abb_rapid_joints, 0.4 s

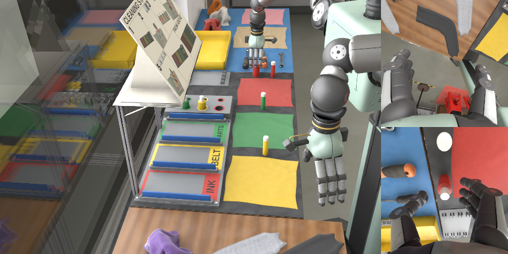R joints 24 111 -78 85 -38 23 7, 184 -745 83, 1 1 -100, 32 95 1, 68, tips 0 -47 145, 23 39 146, 0 38 146, -23 39 146. L joints 1 131 8 123 -71 38 -138, 380 410 376, 0 0 -100, 0 -100 0, 126, tips 0 76 145, 23 -74 147, 0 -74 147, -23 -74 147. Torso joints 777. Base. Camera 765 1136 1097, -10 -81 -58, -98 17 -7
T_ROB_R: MoveAbsJ [23.9,110.6,-78.0,85.4,-37.9,23.1,7.3], vmax, fine, tool0;
T_ROB_R: g_MoveTo 67.6;
T_ROB_R: Set_thumb [0.0,-47.0,144.7];
T_ROB_R: Set_index [23.0,39.0,146.3];
T_ROB_R: Set_middle [0.0,38.3,146.2];
T_ROB_R: Set_ring [-23.0,39.2,146.4];
T_ROB_L: MoveAbsJ [1.3,130.8,7.9,123.5,-71.2,38.0,-137.5], vmax, fine, tool0;
T_ROB_L: g_MoveTo 126.1;
T_ROB_L: Set_thumb [0.0,75.7,144.9];
T_ROB_L: Set_index [23.0,-74.1,146.5];
T_ROB_L: Set_middle [0.0,-74.1,146.5];
T_ROB_L: Set_ring [-23.0,-74.1,146.5];
Set_torso [777.0];
Set_base [0.0,0.0,0.0];

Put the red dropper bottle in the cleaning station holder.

T_ROB_R: MoveAbsJ [23.8,108.6,-79.3,84.1,-36.3,22.4,7.6], vmax, fine, tool0;
T_ROB_R: g_MoveTo 51.6;
T_ROB_R: Set_thumb [0.0,-35.4,144.7];
T_ROB_R: Set_index [23.0,31.4,146.4];
T_ROB_R: Set_middle [0.0,30.8,146.3];
T_ROB_R: Set_ring [-23.0,31.2,146.4];
